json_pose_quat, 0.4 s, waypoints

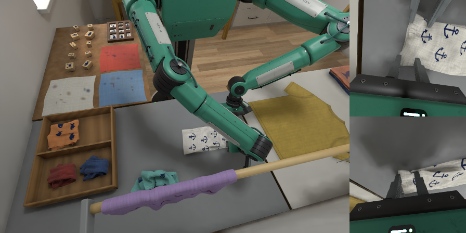R 618 61 17, -41 5 -91, -17 -99 2, 30. L 522 87 17, 42 -7 -91, -11 -99 3, 30. Base. Camera 826 -284 719, -50 15 -85, 24 97 3
{"right": {"position": [0.618, 0.061, 0.017], "rotation": [0.010, -0.974, 0.083, 0.212], "gripper": 0.030}, "left": {"position": [0.522, 0.087, 0.017], "rotation": [0.026, 0.975, -0.052, 0.216], "gripper": 0.030}, "base": [0.000, 0.000, 0.000]}

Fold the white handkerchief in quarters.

{"right": {"position": [0.617, 0.055, 0.013], "rotation": [0.004, -0.974, 0.084, 0.211], "gripper": 0.022}, "left": {"position": [0.521, 0.082, 0.014], "rotation": [0.030, 0.975, -0.051, 0.216], "gripper": 0.022}}
